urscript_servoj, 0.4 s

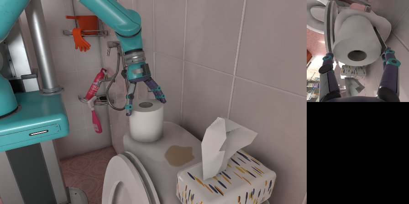R joints -70 35 96 -35 48 -31, 267 410 887, 30 8 -95, -26 97 0, 106, tips 0 -63 122, 10 62 123, -10 62 123. Torso joints 514. Camera 765 186 1130, -82 41 -39, 45 89 -1
servoj([-1.2288, 0.6096, 1.6772, -0.6164, 0.8308, -0.5355])
rq_move(0)
set_thumb([0.000, -0.063, 0.122])
set_index([0.010, 0.062, 0.123])
set_middle([-0.010, 0.062, 0.123])
set_torso([0.514])

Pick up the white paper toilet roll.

servoj([-1.2285, 0.6354, 1.6931, -0.6224, 0.7836, -0.4967])
